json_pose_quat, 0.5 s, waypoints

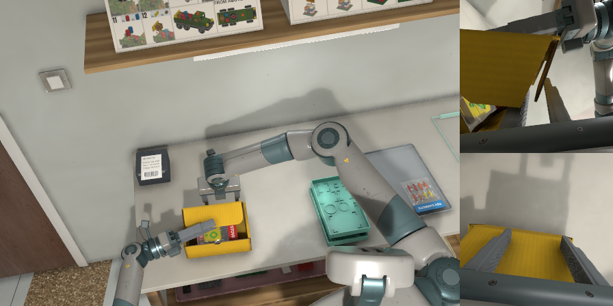R 710 59 122, 25 -8 -96, -31 -95 0, 90. L 620 130 147, -5 -99 9, -32 11 94, 27. Base. Camera -237 334 1473, 63 -21 -75, -40 -91 -7
{"right": {"position": [0.710, 0.059, 0.122], "rotation": [0.020, 0.979, -0.153, 0.131], "gripper": 0.090}, "left": {"position": [0.620, 0.130, 0.147], "rotation": [0.733, 0.660, -0.129, 0.103], "gripper": 0.027}, "base": [0.000, 0.000, 0.000]}

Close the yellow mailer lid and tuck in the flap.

{"right": {"position": [0.704, 0.061, 0.116], "rotation": [0.020, 0.980, -0.153, 0.128]}, "left": {"position": [0.595, 0.138, 0.129], "rotation": [0.623, 0.745, 0.199, -0.131], "gripper": 0.049}}
